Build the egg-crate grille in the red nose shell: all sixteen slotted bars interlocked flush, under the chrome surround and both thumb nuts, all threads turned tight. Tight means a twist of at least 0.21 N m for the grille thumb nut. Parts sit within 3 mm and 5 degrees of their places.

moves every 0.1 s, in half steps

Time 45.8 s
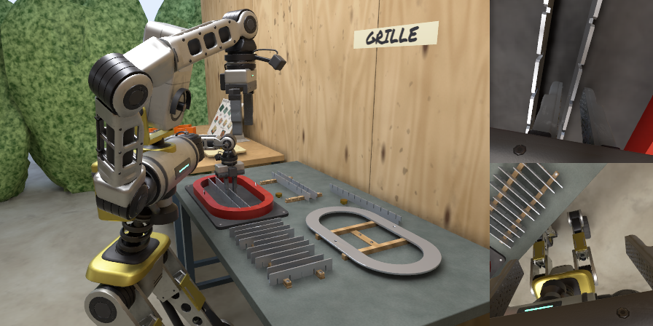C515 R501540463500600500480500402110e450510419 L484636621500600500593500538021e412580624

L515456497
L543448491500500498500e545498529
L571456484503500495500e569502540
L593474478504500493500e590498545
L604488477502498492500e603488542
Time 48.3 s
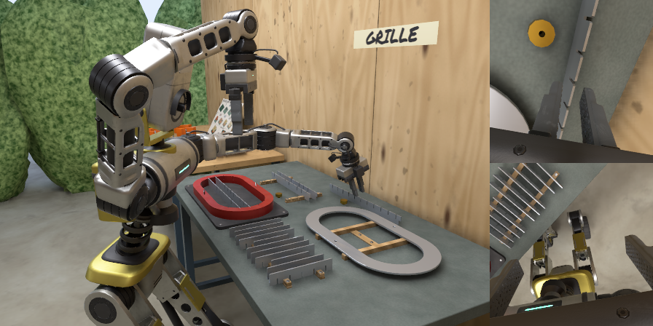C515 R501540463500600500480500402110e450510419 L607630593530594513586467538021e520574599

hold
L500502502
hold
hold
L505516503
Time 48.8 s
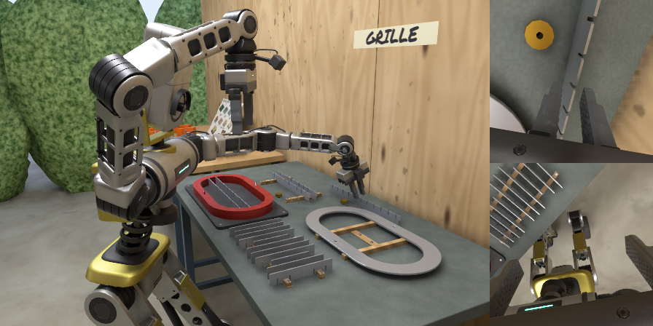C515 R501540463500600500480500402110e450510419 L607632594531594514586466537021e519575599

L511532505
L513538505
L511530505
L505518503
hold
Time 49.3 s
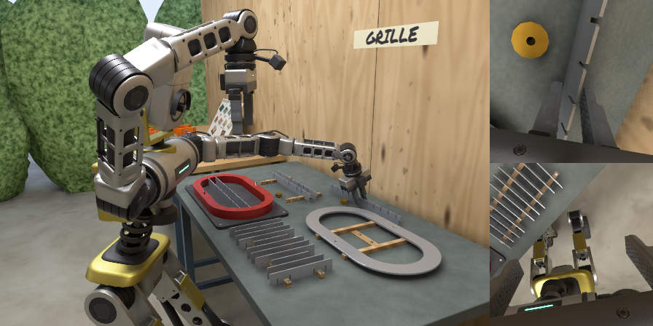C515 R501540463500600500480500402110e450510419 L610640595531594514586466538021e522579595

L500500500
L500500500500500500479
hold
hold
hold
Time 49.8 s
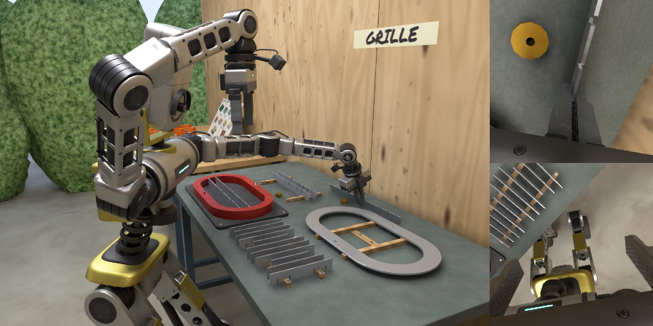C515 R501540463500600500480500402110e450510419 L610640595531594514586466537003e522579594

L500496500
L500480500
L498460500
L487438503
L472424508500500502500
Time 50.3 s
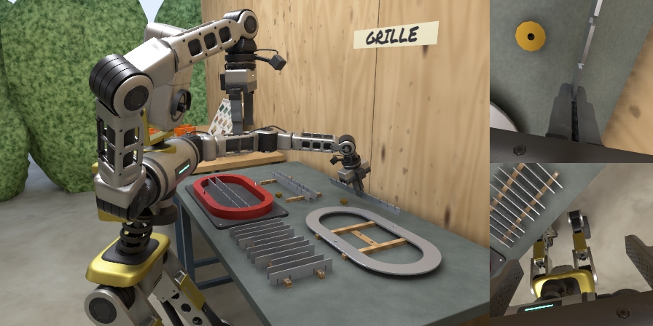C515 R501540463500600500480500402110e450510419 L608630595531594514586466537003e520575597

L443432516497500505500
L417452522496500507500
L400474526496502509500
L395490527496502509500
L393498527496500509500e425498569
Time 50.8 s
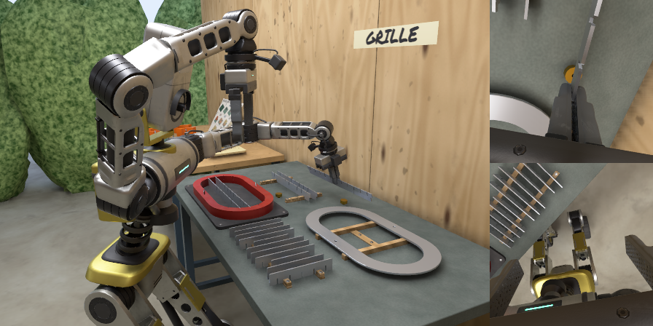C515 R501540463500600500480500402110e450510419 L584620602526596511588472538003e504570618

L393502527496500509500e423498560
L393502527495500511500
L393502527495500511500
L393500527496500509500
L393500527496500509500
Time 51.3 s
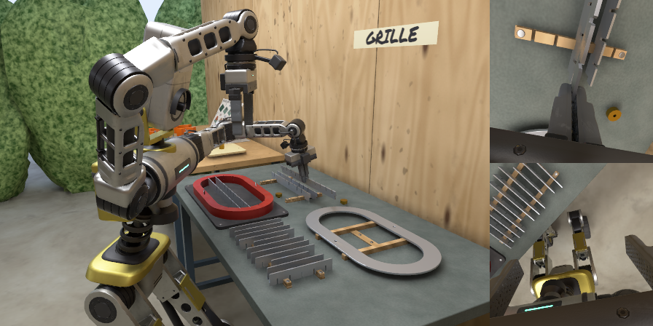C515 R501540463500600500480500402110e450510419 L555620609518598507590481538003e482572632

L391502526496502509500
L393502527496502509500
L393502527497500512500
L393500527497500512500e406518507
L393500527496500509500e403524500
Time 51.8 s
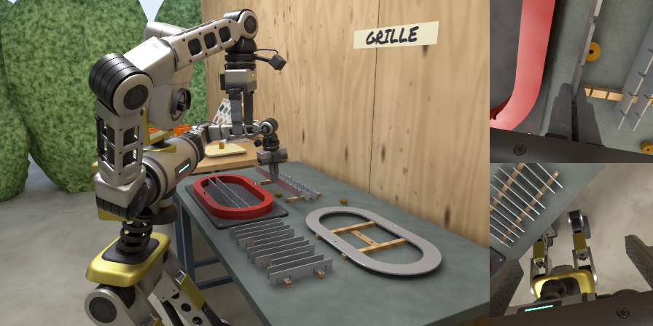C515 R501540463500600500480500402110e450510419 L526620616510599504592489538003e456575638

L393500527496500509500
L393502527496502509500
L395504527496502509500
L400510526496500509500
L413518523498500510500e418488471
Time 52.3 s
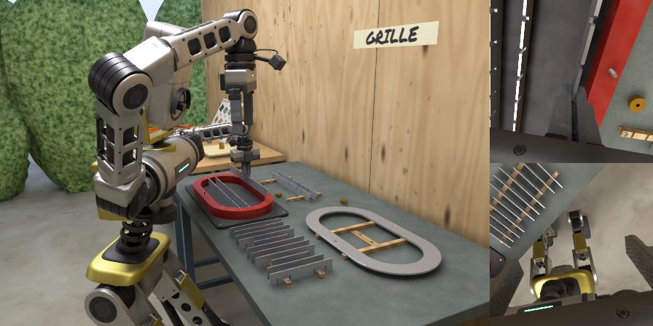C515 R501540463500600500480500402110e450510419 L498622623502600501593498538003e429579633

L441524515
L470524507499500504500
L489516504
hold
hold
hold
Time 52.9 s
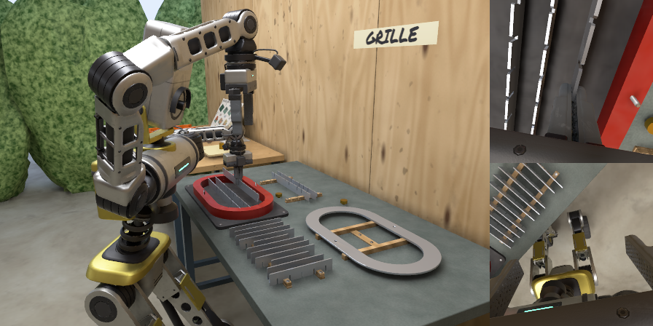C515 R501540463500600500480500402110e450509419 L492626625500600500593500538003e421577629

L498512498
L498524498
L498526500
L500520502
L500514500
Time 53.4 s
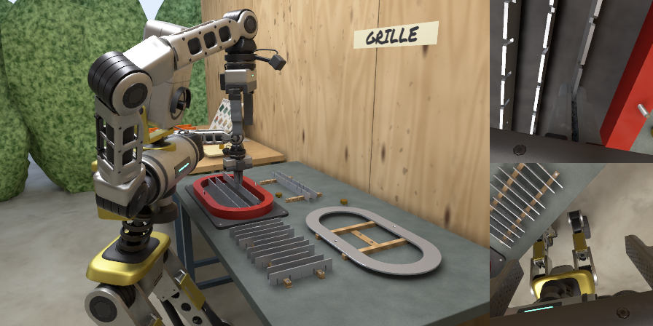C515 R501540463500600500480500402110e450509419 L492631625500600500593500538003e420577629

L500508500
L502504500
hold
L502500502
L503500503
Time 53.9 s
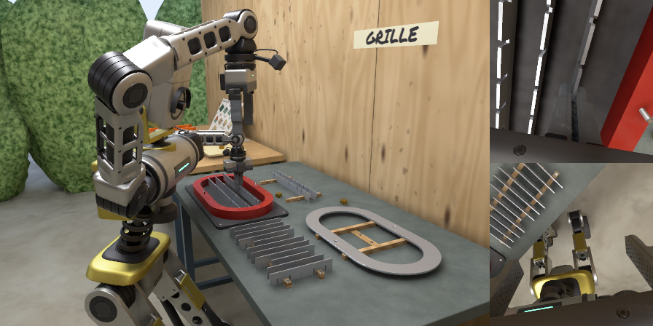C515 R501540463500600500480500402110e450509419 L492633625500600500593500538003e420577629

hold
L502502500
L500502500
L500502500
L498502500
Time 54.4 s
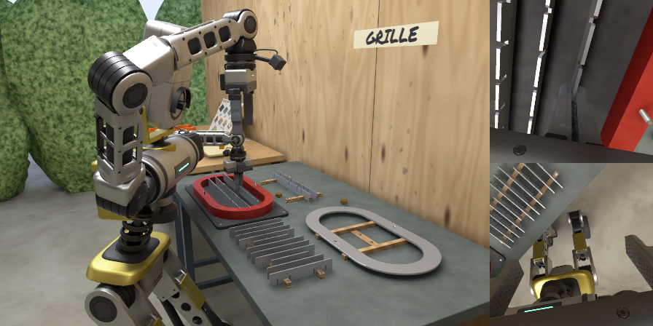C515 R501540463500600500480500402110e450509419 L492633625500600500593500538003e420577629

L498504498
hold
hold
L500500500
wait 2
L500506500
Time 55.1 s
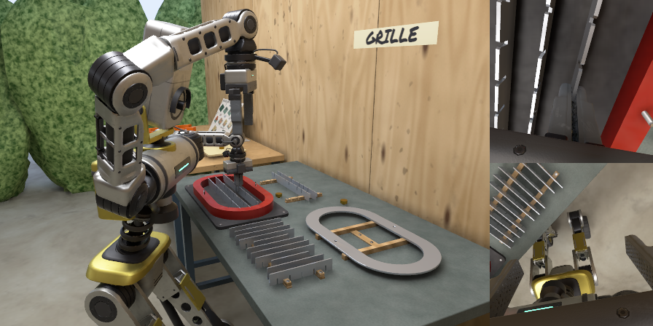C515 R501540463500600500480500402110e450509419 L492634625500600500593500538003e420577629

L500512500
L500512500e500508500
L500510500
L500508500
hold
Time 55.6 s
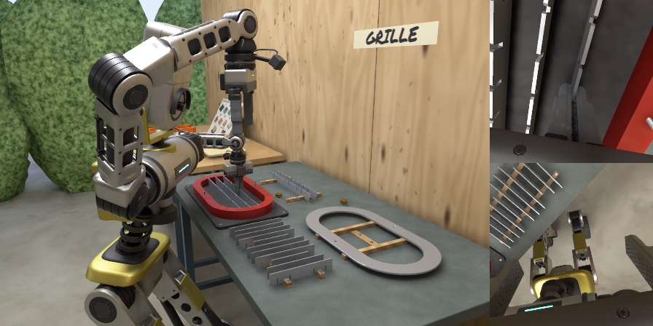C515 R501540463500600500480500402110e450510419 L492637625500600500593500538003e420578629

hold
hold
L500504500500500500518
hold
hold
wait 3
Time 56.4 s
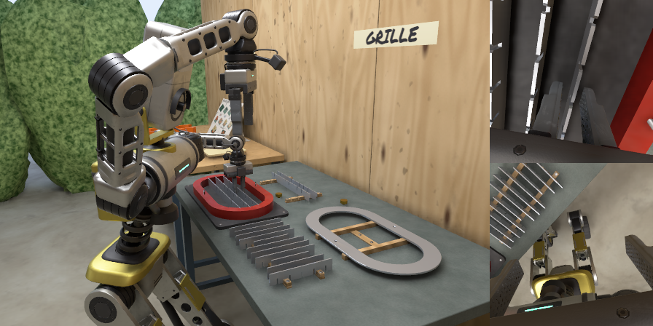C515 R501540463500600500480500402110e450510419 L492637625500600500593500538021e420578629

hold
hold
L500490500
L500472500
L513456505
L538444515
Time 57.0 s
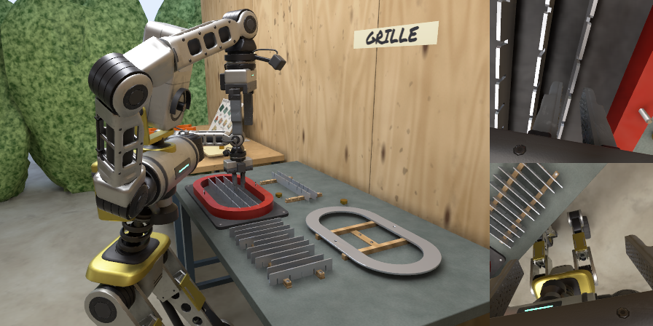C515 R501540463500600500480500402110e450510419 L493632625500600500593500538021e421577630

L564452525e567500528
L585472534
L598488539
L600496539
L599500541
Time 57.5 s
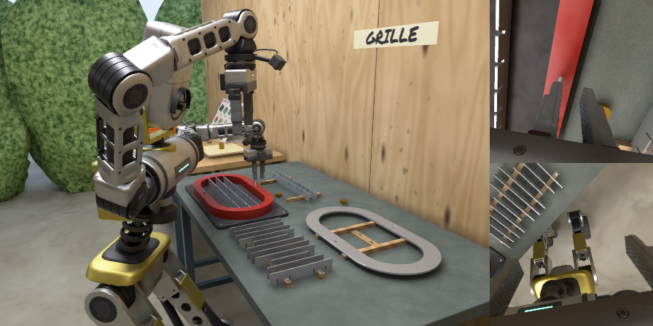C515 R501540463500600500480500402110e450510419 L516624634499600500593501538021e444575637

L601502542
L601502542
L601502542
L598506539
L590516537
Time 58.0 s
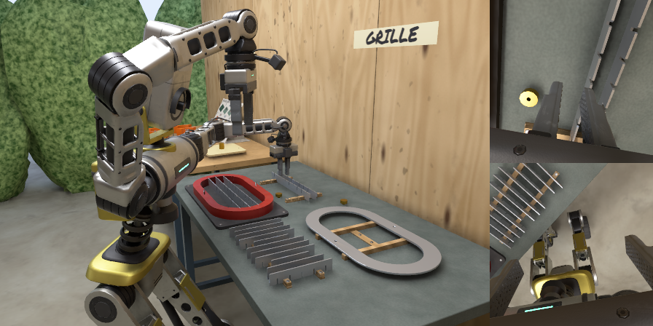C515 R501540463500600500480500402110e450510419 L543625645499600499593501538021e472572636

L569524530
L541528520
L518524510
hold
L502504502
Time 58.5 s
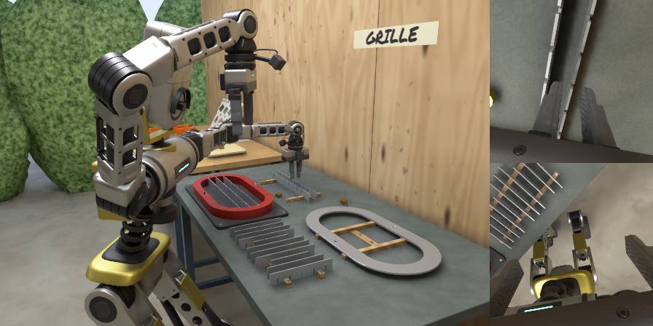C515 R501540463500600500480500402110e450510419 L553630649500600500593500538021e484573632

hold
hold
L500518502
L500536502
L500540500
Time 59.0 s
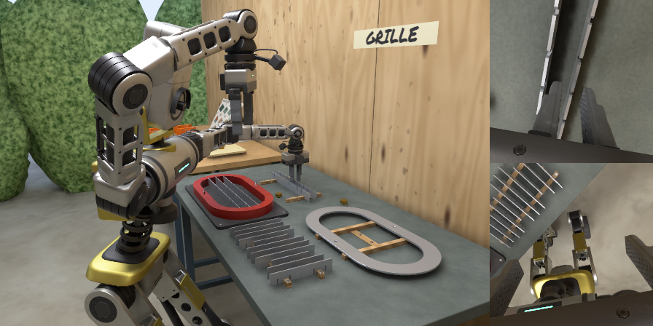C515 R501540463500600500480500402110e450510419 L553635650500600500593500538021e484574631

L500532500
L500518500
hold
hold
L500500500500500500479
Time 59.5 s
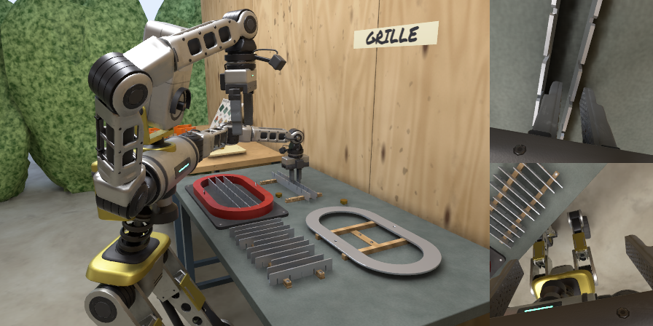C515 R501540463500600500480500402110e450510419 L553638650500600500593500538021e484574631

hold
hold
hold
L500496500
L500482500
L498464500
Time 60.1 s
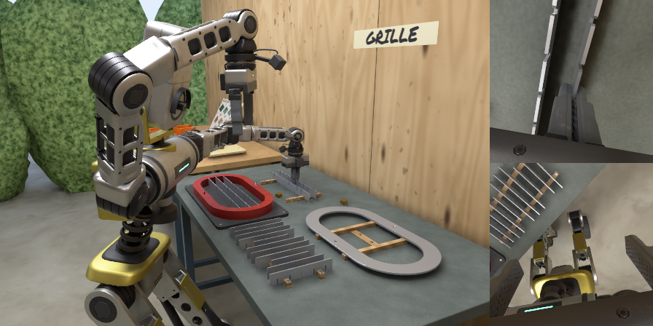C515 R501540463500600500480500402110e450510419 L553636650500600500593500538003e484574631

L495442497
L485428493
L455438481
L425458470
L410478465e404508523
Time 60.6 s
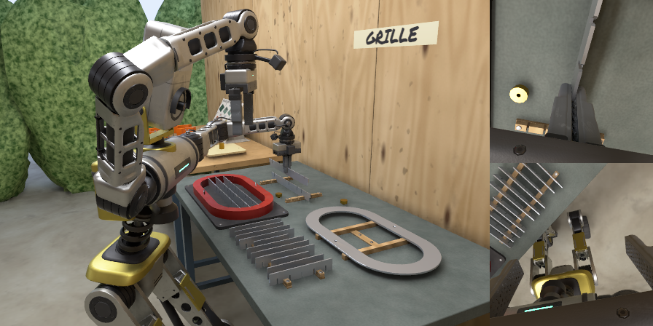C515 R501540463500600500480500402110e450510419 L542621645500600501593499538003e473572635

Re499504504 L404492462e404516517
L403498459e404516509
L403500459e403510502
L403502459e409512495
L405504460e408516489
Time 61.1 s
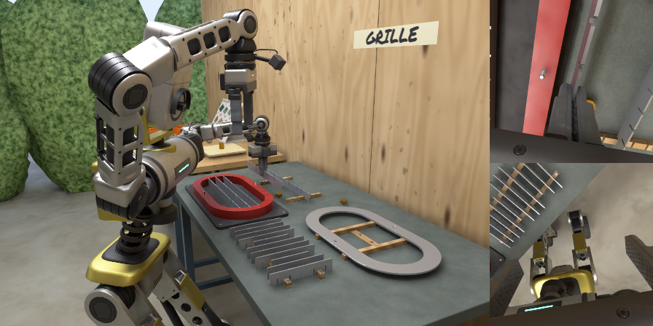C515 R501540463500600500480500402110e450510419 L515621634500600501593499538003e446576637

L410512463
L421520468
L448524478
L474526488
L491518496
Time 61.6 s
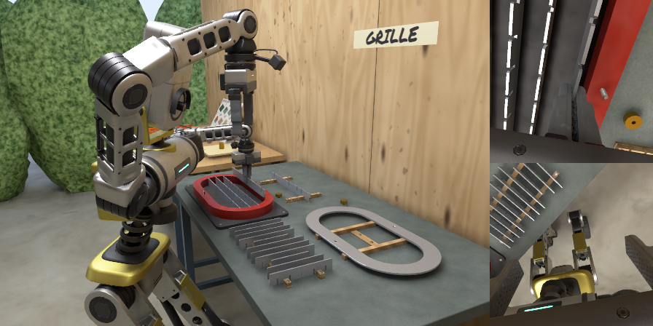C515 R501540463500600500480500402110e450510419 L501626628500600500593500538003e429578633

hold
L498500500
hold
L500502500
L500512502
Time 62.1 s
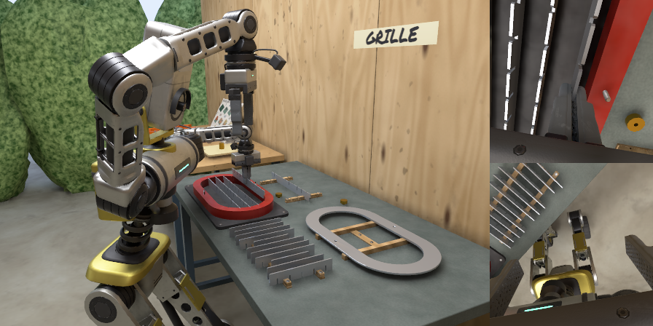C515 R501540463500600500480500402110e450510419 L501627628500600500593500538003e429578633

L502522502
L502524502
L500520500e496508499
L500514500
L500508500
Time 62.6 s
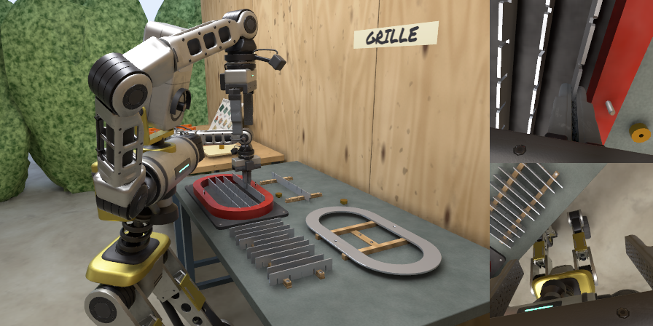C515 R501540463500600500480500402110e450510419 L501633628500600500593500538003e429579633

L498504500
hold
L498502498
L498500498
L498500498
hold
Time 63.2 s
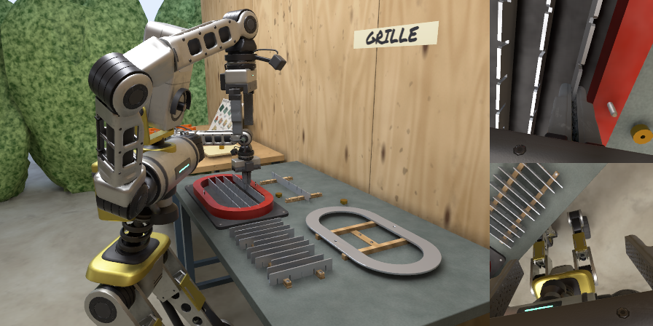C515 R501540463500600500480500402110e450510419 L500633628500600500593500538003e428579633

L498502498
L500502500
L500504500
L500504500
hold
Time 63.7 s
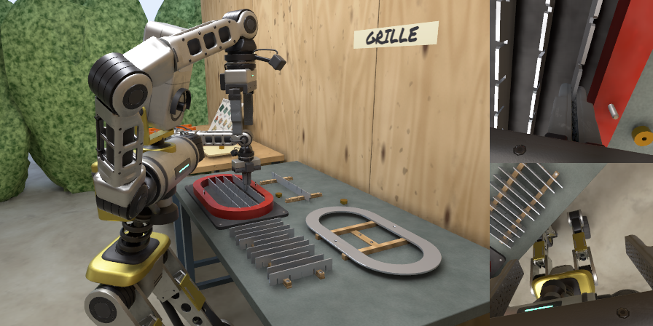C515 R501540463500600500480500402110e450510419 L500634628500600500593500538003e429578633

hold
L500506500
L500512500
L500514500
L500512500
L500508502
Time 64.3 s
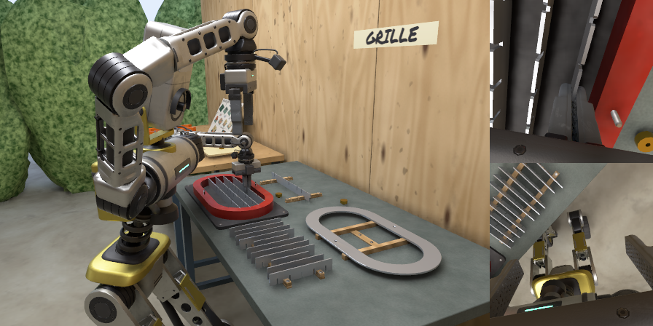C515 R501540463500600500480500402110e450510419 L500637628500600500593500538003e429578633

hold
hold
hold
L500504500500500500518
hold
hold
